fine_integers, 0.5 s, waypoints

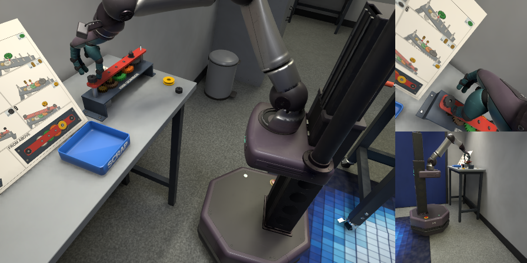R 650 171 945, 0 0 -100, 99 -14 0, 38, tips 16 18 125, 23 71 125, 6 71 125, -10 40 66, -21 39 60. Base. Camera 229 742 1357, 11 -72 -68, -96 -25 10
64976,17070,94510,23712,20553,-16,3751,1614,1827,12490,2334,7095,12550,587,7061,12523,-992,3994,6595,-2149,3904,5955,0,0,0

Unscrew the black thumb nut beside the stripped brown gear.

65519,20442,94454,23711,20549,-42,3328,1490,2199,12490,2330,7091,12552,585,7053,12519,-992,3974,6554,-2130,3907,5956,29,-9,-3
